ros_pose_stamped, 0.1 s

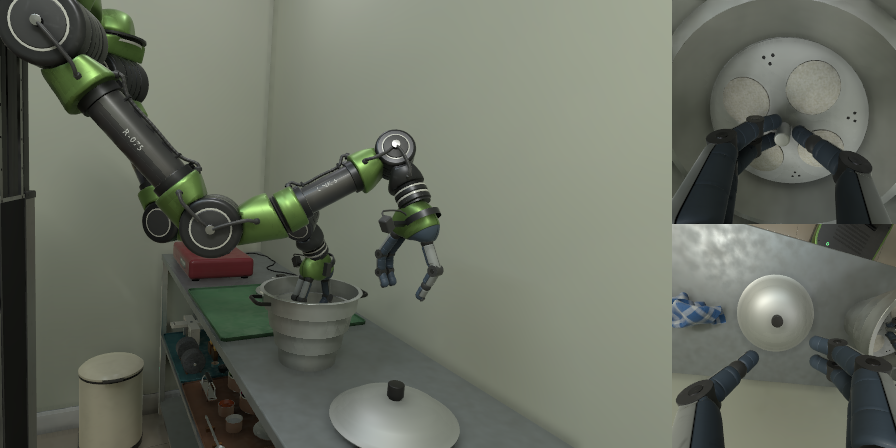R 663 -320 264, -5 8 -100, -48 87 9, 55, tips 0 -37 146, 12 36 147, -12 36 147. L 563 -32 111, -10 -4 -99, 89 44 -11, 12, tips 0 17 145, 12 -11 146, -12 -13 146. Base. Camera 318 -1033 464, 28 95 -13, 96 -27 7
right_pose: {position: {x: 0.6634, y: -0.3197, z: 0.2639}, orientation: {x: 0.248, y: -0.968, z: -0.043, w: 0.013}}
right_gripper: {position: 0.0552}
right_thumb: {thumb_x: 0.0000, thumb_y: -0.0367, thumb_z: 0.1457}
right_index: {index_x: 0.0115, index_y: 0.0356, index_z: 0.1466}
right_middle: {middle_x: -0.0115, middle_y: 0.0356, middle_z: 0.1466}
left_pose: {position: {x: 0.5632, y: -0.0323, z: 0.1113}, orientation: {x: -0.525, y: -0.849, z: 0.044, w: 0.029}}
left_gripper: {position: 0.0123}
left_thumb: {thumb_x: 0.0000, thumb_y: 0.0175, thumb_z: 0.1447}
left_index: {index_x: 0.0115, index_y: -0.0111, index_z: 0.1460}
left_middle: {middle_x: -0.0115, middle_y: -0.0128, middle_z: 0.1463}
base: {forward: 0.0000, left: 0.0000, turn_left: 0.000}

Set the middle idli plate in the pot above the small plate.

right_pose: {position: {x: 0.6631, y: -0.3196, z: 0.2642}, orientation: {x: 0.248, y: -0.968, z: -0.043, w: 0.013}}
right_thumb: {thumb_x: 0.0000, thumb_y: -0.0370, thumb_z: 0.1457}
right_index: {index_x: 0.0115, index_y: 0.0356, index_z: 0.1462}
right_middle: {middle_x: -0.0115, middle_y: 0.0356, middle_z: 0.1462}
left_pose: {position: {x: 0.5631, y: -0.0324, z: 0.1195}, orientation: {x: -0.520, y: -0.852, z: 0.044, w: 0.029}}
left_gripper: {position: 0.0363}
left_thumb: {thumb_x: 0.0000, thumb_y: 0.0273, thumb_z: 0.1447}
left_index: {index_x: 0.0115, index_y: -0.0262, index_z: 0.1459}
left_middle: {middle_x: -0.0115, middle_y: -0.0268, middle_z: 0.1463}
base: {forward: 0.0001, left: -0.0001, turn_left: 0.000}
